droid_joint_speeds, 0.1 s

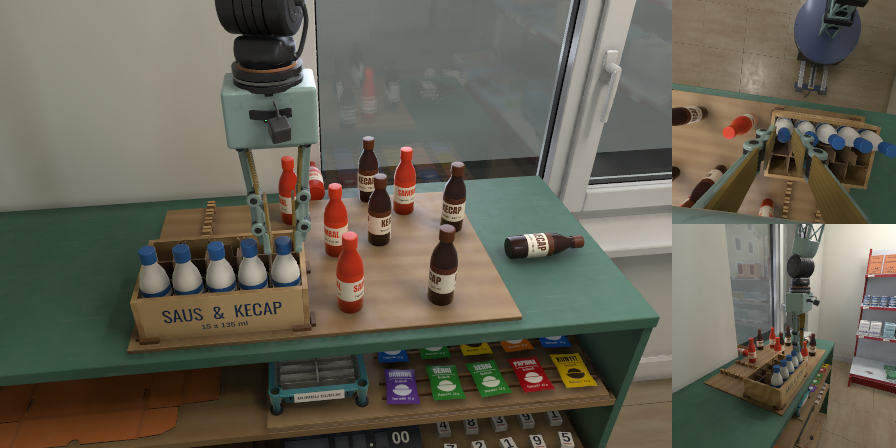R joints 22 40 122 0 18 -22, 625 -237 172, 0 0 -100, 0 100 0, 32. Torso joints 225. Base. Camera -77 -256 647, 83 -7 -55, -10 -99 -2

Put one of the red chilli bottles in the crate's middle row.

[0.12, -0.32, -0.13, 0.00, 0.45, -0.12, 0.82, 0.000, 0.000, 0.000, 0.00]
